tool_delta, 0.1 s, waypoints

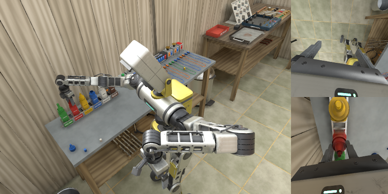R -644 937 1077, 0 100 0, 82 0 -57, 39. L -27 734 387, 0 100 0, -55 0 84, 110. Base. Camera 1095, -6 65 76, 100 9 0

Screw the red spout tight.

R500500500500500502511 L499500500 B499500500
